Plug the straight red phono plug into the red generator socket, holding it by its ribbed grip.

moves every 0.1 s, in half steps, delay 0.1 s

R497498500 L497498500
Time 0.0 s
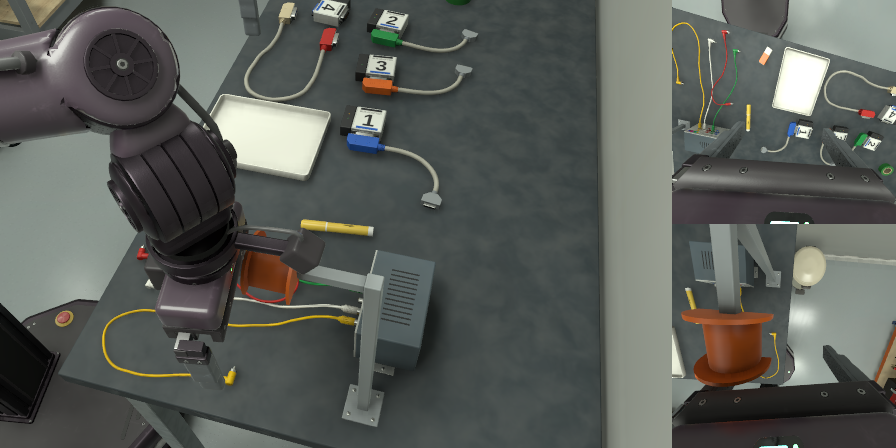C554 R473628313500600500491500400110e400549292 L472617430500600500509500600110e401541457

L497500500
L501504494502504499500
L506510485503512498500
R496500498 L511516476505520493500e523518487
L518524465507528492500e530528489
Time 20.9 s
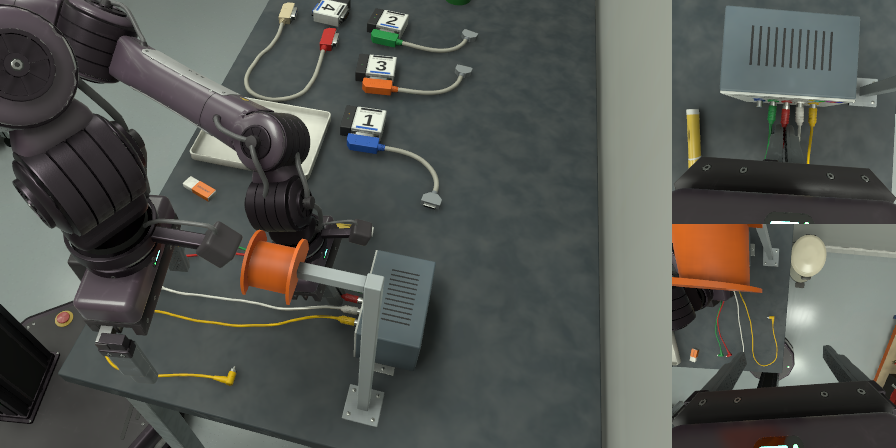C554 R457628315500600500491500400110e392548280 L499689353532594492474501404004e419615409

L498500501500500500500
hold
hold
L501498502
R496498501
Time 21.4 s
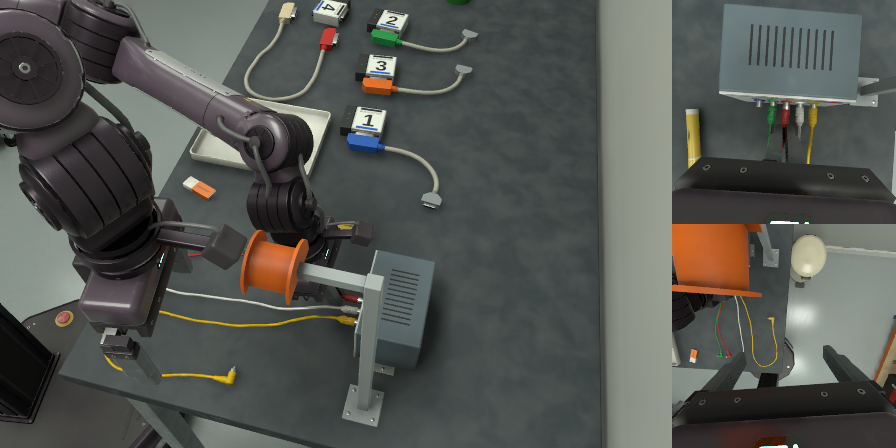C554 R458628314500600500491500400110e392548280 L499689353531595492474501403004e420615409

hold
hold
hold
hold
hold
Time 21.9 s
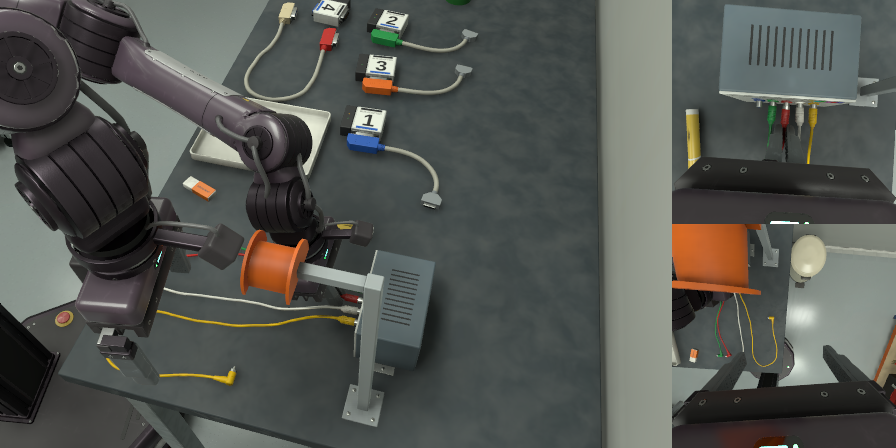C554 R457628314500600500491500400110e391548279 L499689353532595492474501404004e420615409

hold
hold
hold
hold
L498498501499500498506
hold
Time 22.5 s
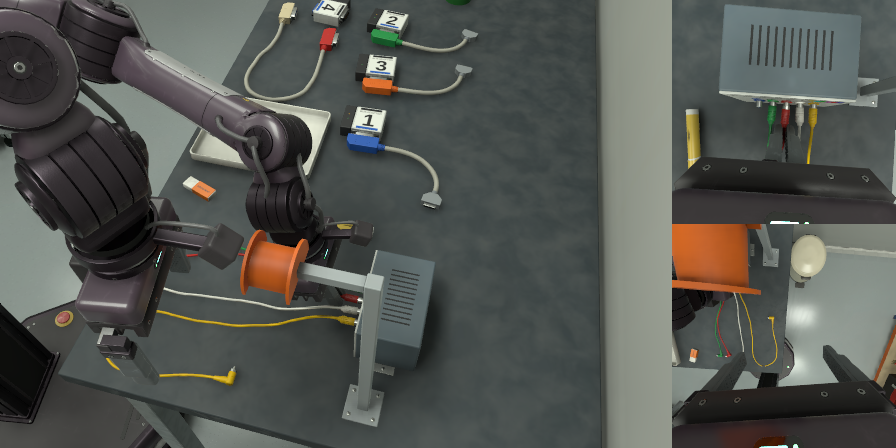C554 R457628314500600500491500400110e391548279 L499689353532595492474501404004e420615409

R497498502
R497498502
hold
hold
L495496504
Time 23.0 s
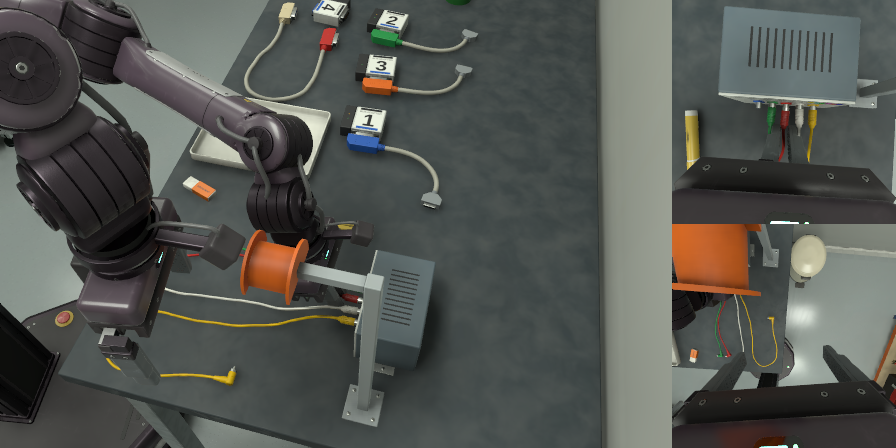C554 R458628314500600500491500400110e391548279 L500689353532594492474501403010e420616410

L495492504499498498500
L497490502499496498500
L498492501
L500494500
hold
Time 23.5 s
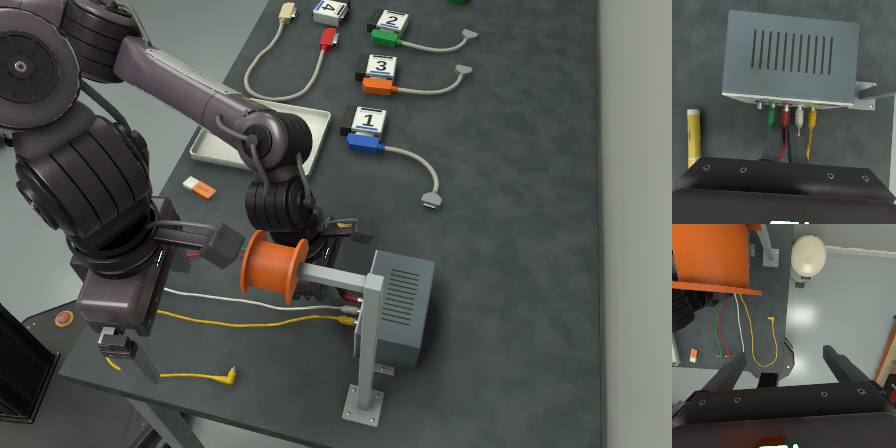C554 R458628314500600500491500400110e391548279 L500688353533594492476500403010e420616410

hold
hold
L496496501
hold
L496496501499500498497
